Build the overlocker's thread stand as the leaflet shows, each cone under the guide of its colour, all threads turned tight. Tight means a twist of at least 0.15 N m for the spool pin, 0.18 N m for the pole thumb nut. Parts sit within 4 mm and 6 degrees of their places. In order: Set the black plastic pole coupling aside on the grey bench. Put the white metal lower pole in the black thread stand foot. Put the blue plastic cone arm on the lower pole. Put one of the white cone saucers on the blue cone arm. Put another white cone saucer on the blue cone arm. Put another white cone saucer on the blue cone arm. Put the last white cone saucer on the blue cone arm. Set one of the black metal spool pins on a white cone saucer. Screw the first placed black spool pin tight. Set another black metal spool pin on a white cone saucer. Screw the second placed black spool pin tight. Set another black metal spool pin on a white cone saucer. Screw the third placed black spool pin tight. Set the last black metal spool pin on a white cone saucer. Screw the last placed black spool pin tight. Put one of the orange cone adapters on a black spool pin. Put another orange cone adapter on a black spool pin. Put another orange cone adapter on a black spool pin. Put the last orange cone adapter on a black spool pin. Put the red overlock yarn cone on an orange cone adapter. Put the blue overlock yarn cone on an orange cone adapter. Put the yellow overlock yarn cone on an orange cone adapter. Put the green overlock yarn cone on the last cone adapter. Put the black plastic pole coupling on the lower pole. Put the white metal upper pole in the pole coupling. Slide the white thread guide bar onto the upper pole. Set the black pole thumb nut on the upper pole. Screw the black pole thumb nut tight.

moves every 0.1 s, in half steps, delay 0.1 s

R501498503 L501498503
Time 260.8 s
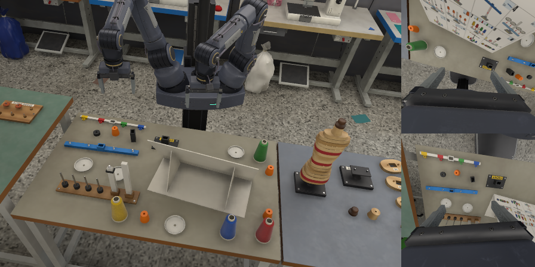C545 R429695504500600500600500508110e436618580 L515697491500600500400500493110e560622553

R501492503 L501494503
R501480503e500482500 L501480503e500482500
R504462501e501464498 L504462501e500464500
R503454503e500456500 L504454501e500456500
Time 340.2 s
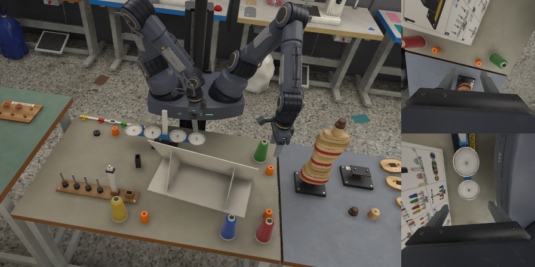C545 R511728502513599498514500599096e455612508 L587718456500600500497500600060e589613519

R466420452501496503500
R456438437503496503500
R450454426500496504500
R445468422500494504500
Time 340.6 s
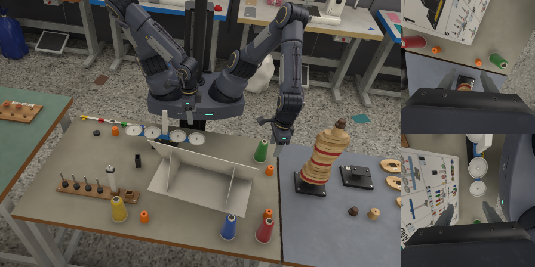C545 R504712490512599499512500599062e439609518 L587718456500600500497500600060e589613519

R443472417500494504500
R444474419500496504500
R444474419499496504500
R444474419498494506500
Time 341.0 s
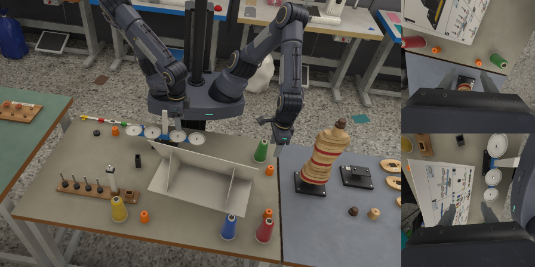C545 R491706472509600500508499600060e434611518 L587718456500600500497500600060e589613519

R444474419500494506500
R445472417500496504500
R443472417499496504500
R442474418499496504500
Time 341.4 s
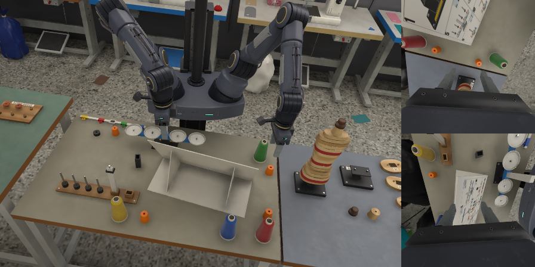C545 R479700453506600500504499600060e432614513 L587718456500600500497500600060e589613520

R443474421498494506500
R444484419500494506500
R446496420500494506500
R450524426
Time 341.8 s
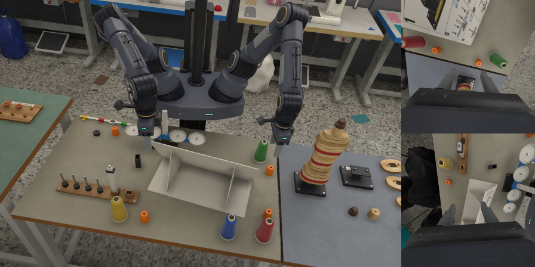C545 R467696435502600501499499600060e432619505 L587718456500600500497500600060e589613520

R457556440499496504500e493548448
R472576463
R488584482
R497572497
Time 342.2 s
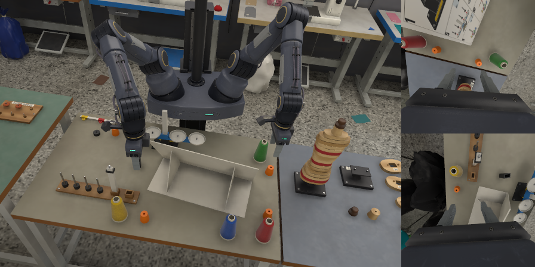C545 R459709423500600501497499600060e431629494 L587718456500600500497500600060e589613520

R498548499
R499524502
hold
hold
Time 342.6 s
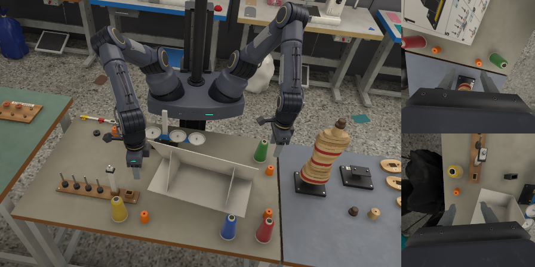C545 R459718423500600500497500600060e430632491 L587718456500600500497500600060e589613520

hold
B495498493
B484494477
B472490460
B465488450
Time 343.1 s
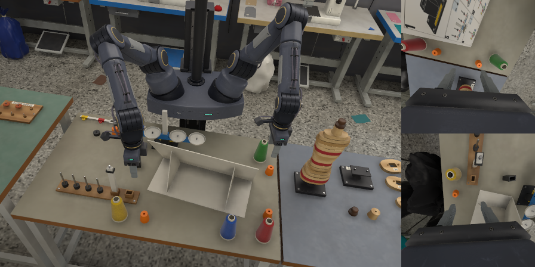C545 R454718426499600501500499600060e427632496 L583719456500600500500500600060e586613520

B467488453
B476491465
B488496483
hold
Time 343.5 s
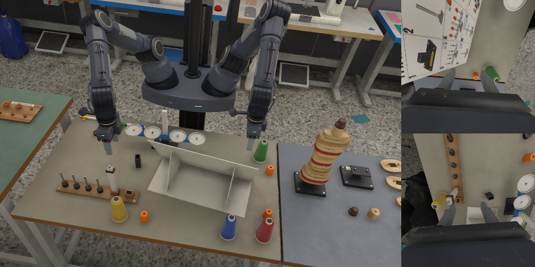C545 R430718450500600500513500599060e413632521 L561717462500600499513501599060e574613524

hold
hold
hold
R494506500500500500474
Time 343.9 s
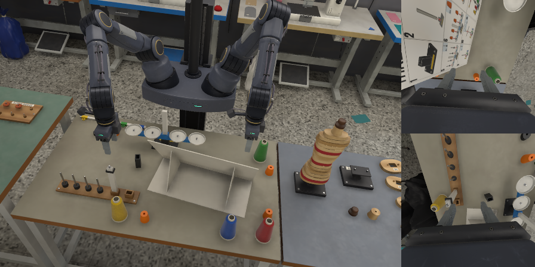C545 R430718450500600500514500599060e413633522 L561718461500600500514500599060e574613524

R486520488
R473540476 L500500500
R461552467
R453564462
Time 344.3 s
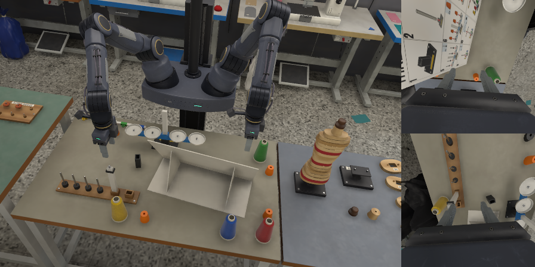C545 R426723447500600501514499599056e412636519 L561718461500600500514500599060e574613524

R451566461498500499500
R457568463
R466564471
R481550484
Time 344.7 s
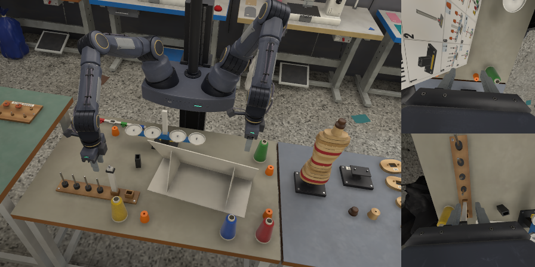C545 R416737439500600501514499599034e410650511 L561718461500600500514500599060e574613524

R493532495
R499514502
hold
hold
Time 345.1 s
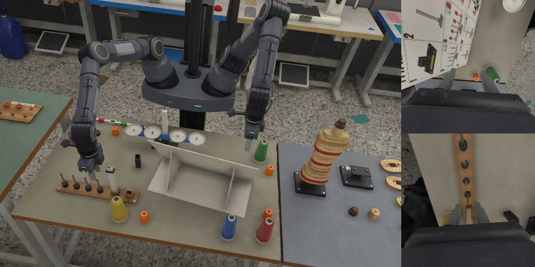C545 R414746436500600500514500599034e410656509 L561718461500600500514500599060e574613524

hold
hold
hold
R502498501
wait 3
R502508501
R502518501
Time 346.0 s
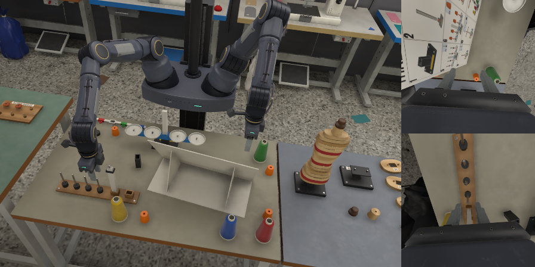C545 R414746436500600500514500599034e410656509 L561718461500600500514500599060e574613524

R502528501
R500534500
R499530502
R499520502
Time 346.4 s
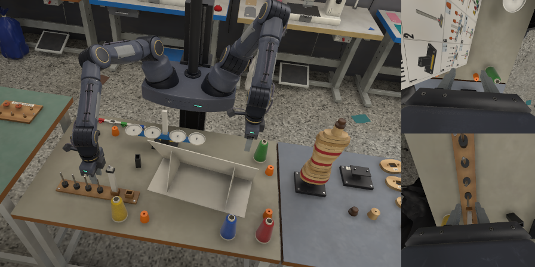C545 R414752436500600500514500599034e411660507 L561718461500600500514500599060e574613524

R501510503
hold
hold
R499498502500500500466
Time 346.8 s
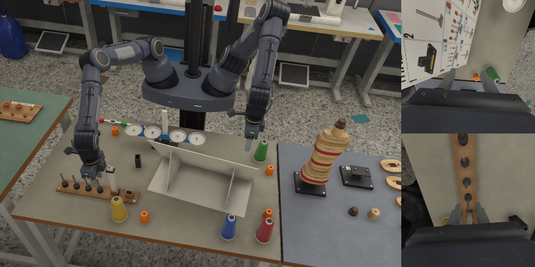C545 R414755436500600500514500599034e411662506 L561718461500600500514500599060e574613524

hold
R501498503
hold
hold
hold
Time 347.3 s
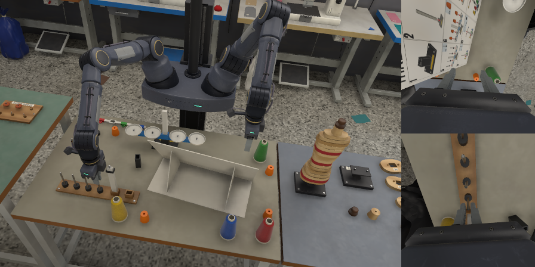C545 R414755436500600500514500599007e411662506 L561718461500600500514500599060e574613524

hold
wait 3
R499488502
R499474502
R501462503
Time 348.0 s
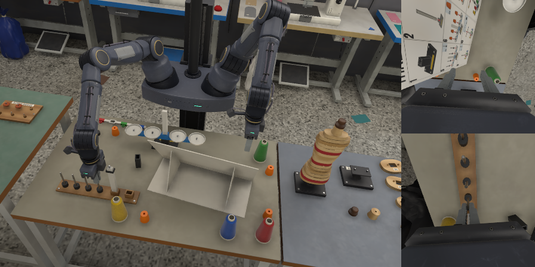C545 R414753436500600500514500599006e411661507 L561718461500600500514500599060e574613524

R504458506500498500500
R517454526500482500500
R533458552500464500500
R544466574500450500500
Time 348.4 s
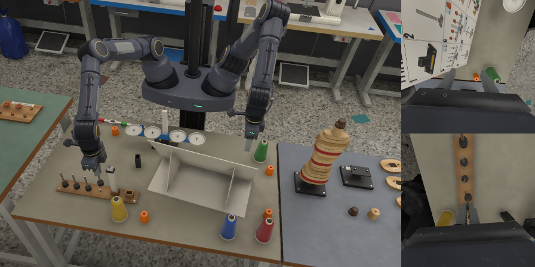C545 R417744440500600500504500600006e410654510 L561718461500600500514500599060e574613524

R551476587500442500500e479444547
R555482593500436500500
R556482592500436500500
R558482592501436498500
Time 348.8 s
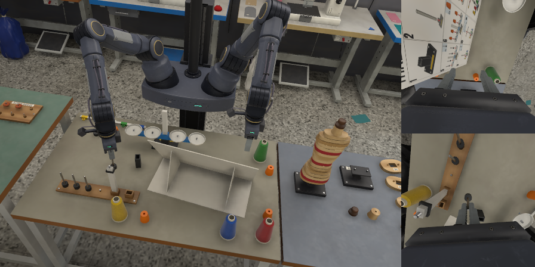C545 R428739458500600499460500592006e406641520 L561718461500600500514500599060e574613524

R556482592503438499500
R556484592502438501500
R556482592500436500500
R556482592501438498500
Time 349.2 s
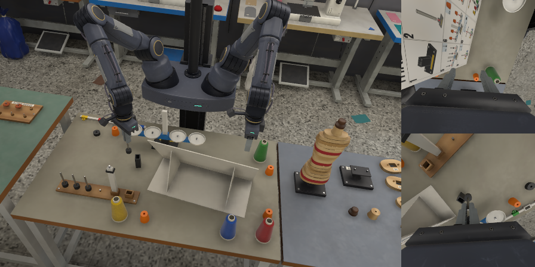C545 R440736478500600499422500563006e406631530 L561718461500600500514500599060e574613524

R558482592501436498500
R558482592502436501500
R556484592502436501500
R552492586500438500500e503490514
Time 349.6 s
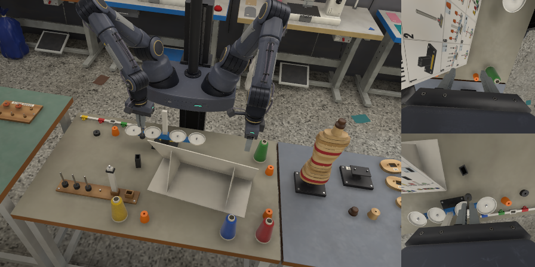C545 R452732497500600500402500519006e407624537 L561718461500600500514500599060e574613524

R545502574501440498500e501498503
R527514545501454498500e501508487
R512522518500470500500e500516478
R502518505
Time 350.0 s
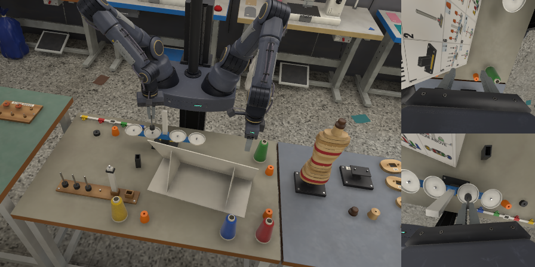C545 R460733510500600499402500480006e408623538 L561718461500600500514500599060e574613523

R501506503500496500500
hold
hold
hold
hold
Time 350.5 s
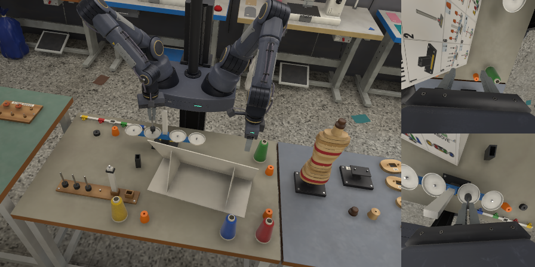C545 R460735510500600500403500476006e408624536 L561718461500600500514500599060e574613524

hold
R497500501
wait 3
R499502502
R498506499
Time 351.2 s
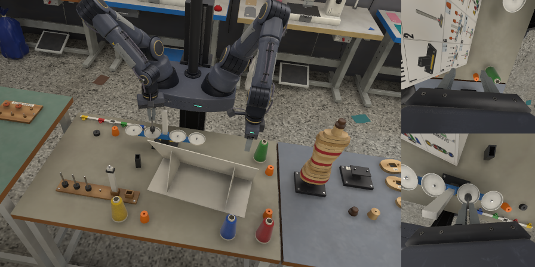C545 R460735510500600500403500477006e408624536 L561718461500600500514500599060e574613524

R498508499
R500506500
R499506502
R499508502
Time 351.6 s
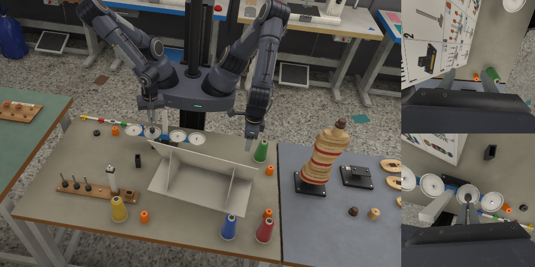C545 R460737510500600500403500476006e408625535 L561718461500600500514500599060e574613524

R501510503
R501508503
hold
hold
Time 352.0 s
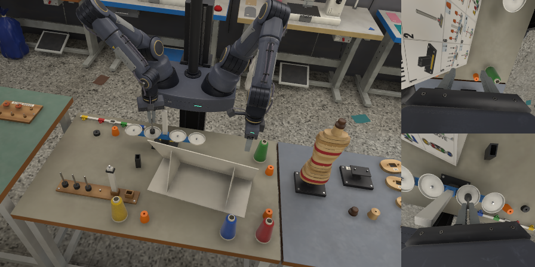C545 R460739510500600500403500477006e408627533 L561718461500600500514500599060e574613524

hold
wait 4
R500500500500526500500
R500500500500554500500
R500498500500580500500
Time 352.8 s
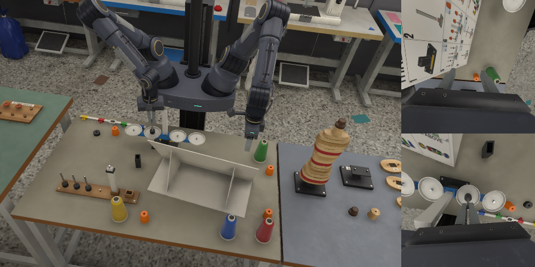C545 R460739510500600500400500490006e408626533 L561718461500600500514500599060e574613524

R499500502500598500500
R501500503500608500500
R501498503500608500500
R499498502500612500500
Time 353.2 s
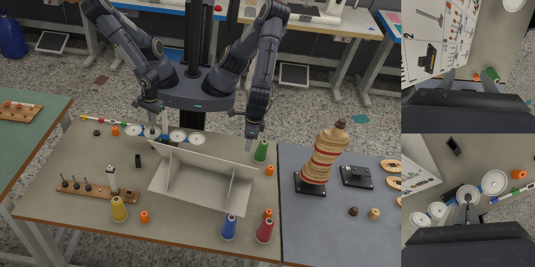C545 R460739510500600500420500560006e413623534 L561718461500600500514500599060e574613524

R500500500499610502500
R499500502499610502500
R499498502500610500500
R499500502500610500500e521490502
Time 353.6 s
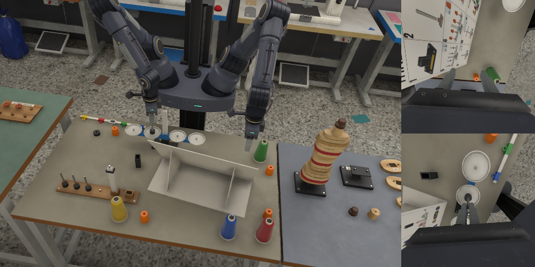C545 R460739510500600500490500600006e419619535 L561718461500600500514500599060e574613524

R500500500500610500500
R499498502500610500500
R501498503500608500500
R501500503500608500500
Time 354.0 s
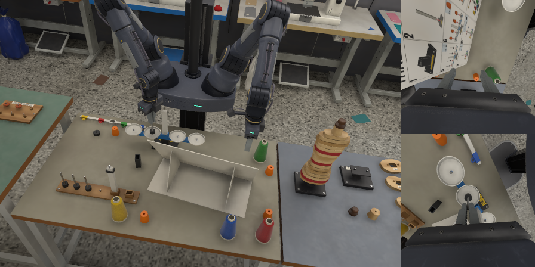C545 R460739510500600500567500574006e424616536 L561718461500600500514500599060e574613524

R499500502500610500500
R499500502500612500500
R500500500500608500500
R502500501500610500500
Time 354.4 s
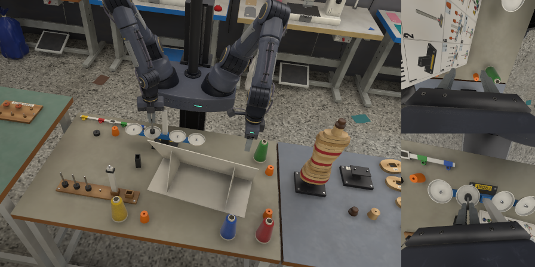C545 R460739510500600500600500499006e431613537 L561718461500600500514500599060e574613524

R501500503500608500500
R499500502500612500500
R499500502500610500500
R499500502500608500500e532494502
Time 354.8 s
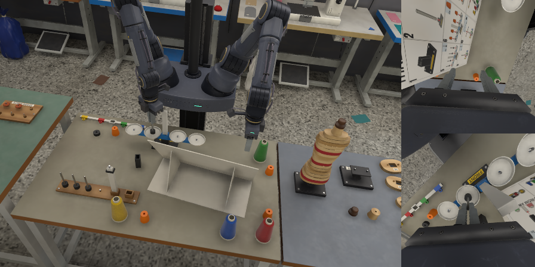C545 R460739510500600500567500426006e439610538 L561718461500600500514500599060e574613524

R501500503499610502500
R502500501499608502500
R500500500498612499500
R500500500498608499500
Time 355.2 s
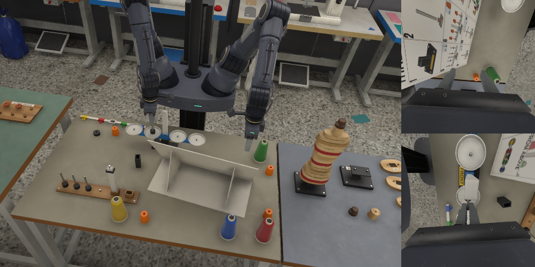C545 R460739510500600500490500401006e448609539 L561718461500600500514500599060e574613524

R501500503500608500500e533498503
R501500503500608500500
R499500502500606500500e552502504
R499500502500588500500e564504507
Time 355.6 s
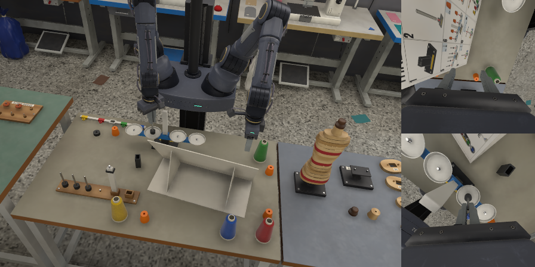C545 R460739510500600500420500441006e455608540 L561718461500600500514500599060e574613524

R499500502499562502500e561506505
R499500502499534502500
R499500502500512500514
hold
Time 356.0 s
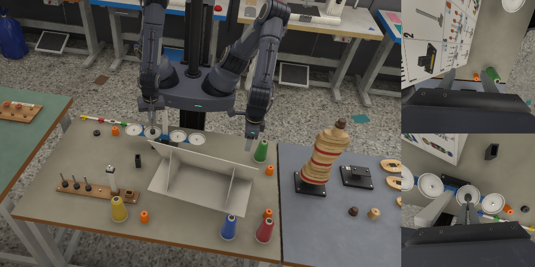C545 R460739510500600500403500477006e466609541 L561718461500600500514500599060e574613524

hold
hold
hold
hold
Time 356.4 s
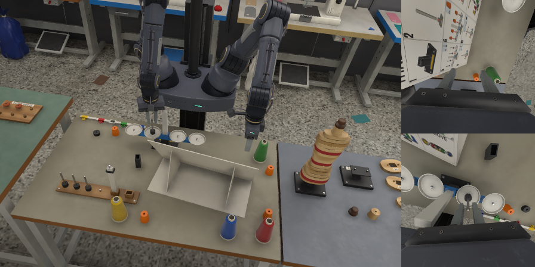C545 R460739510500600500403500477020e466609541 L561718461500600500514500599060e574613524

R499500502500496500500
R499500502500476500500
R499498502500450500500
R499498502500420500500
